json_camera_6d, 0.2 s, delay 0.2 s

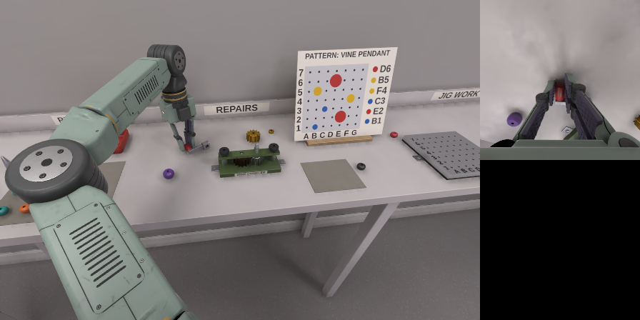R -168 -51 708, 4 78 62, 79 -41 47, 16. Camera 445, 0 -76 -66
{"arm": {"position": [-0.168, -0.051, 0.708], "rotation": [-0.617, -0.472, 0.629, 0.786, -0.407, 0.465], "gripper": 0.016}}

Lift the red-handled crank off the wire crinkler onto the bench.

{"arm": {"position": [-0.168, -0.063, 0.697], "rotation": [-0.618, -0.477, 0.626, 0.786, -0.406, 0.466], "gripper": 0.000}}
